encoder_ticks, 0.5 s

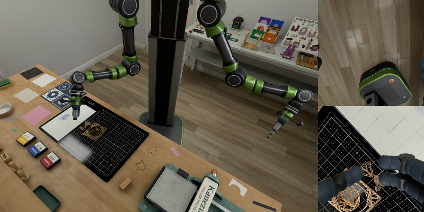R joints 44 -7 110 42 -72 103, 441 -462 81, 27 -18 -95, -89 -43 -16, 17, tips 0 -18 130, 12 17 131, -12 16 130. L joints 72 30 66 39 -108 76, 311 716 87, 1 1 -100, 76 -64 0, 126, tips 0 75 145, 12 -74 147, -12 -74 147. Torso joints 637. Base. Camera 1044 96 898, -70 -8 -71, -15 99 4
2552,1964,3301,2528,1230,3218,17,0,-18,130,12,17,131,-12,16,130,2868,2390,2798,2494,819,2911,126,0,75,145,12,-74,147,-12,-74,147,637,0,0,2048

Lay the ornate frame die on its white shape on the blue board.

2327,2029,3244,2413,1216,3485,17,0,-18,130,12,16,131,-12,16,130,2868,2389,2798,2494,819,2912,126,0,75,145,12,-74,147,-12,-74,147,637,0,0,2048
